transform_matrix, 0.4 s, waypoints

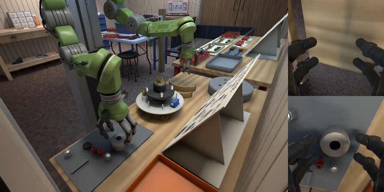R 499 -298 53, 0 0 -100, 96 30 0, 61, tips 19 -38 146, 18 38 147, -18 38 147, -18 -39 146. L 474 316 91, 1 34 -94, -2 -94 -34, 60, tips 19 38 146, 18 -38 146, -18 -38 146, -18 38 147. Base. Camera 828 -533 450, -55 65 -53, 78 63 -5
right matrix: -0.296 0.955 0.002 0.499 0.955 0.296 0.002 -0.298 0.001 0.002 -1.000 0.053; gripper: 0.061; thumb: 0.019 -0.038 0.146; index: 0.018 0.038 0.147; middle: -0.018 0.038 0.147; ring: -0.018 -0.039 0.146
left matrix: 1.000 -0.023 0.009 0.474 -0.025 -0.940 0.342 0.316 0.001 -0.342 -0.940 0.091; gripper: 0.060; thumb: 0.019 0.038 0.146; index: 0.018 -0.038 0.146; middle: -0.018 -0.038 0.146; ring: -0.018 0.038 0.147
base: 0.000 0.000 0.000

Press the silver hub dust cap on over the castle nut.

right matrix: -0.295 0.955 0.001 0.497 0.955 0.295 0.002 -0.299 0.002 0.001 -1.000 0.027; gripper: 0.060; thumb: 0.019 -0.039 0.146; ring: -0.018 -0.039 0.147
left matrix: 1.000 -0.023 0.008 0.474 -0.024 -0.939 0.342 0.316 0.000 -0.342 -0.940 0.091; thumb: 0.019 0.037 0.147; index: 0.018 -0.039 0.146; ring: -0.018 0.038 0.146
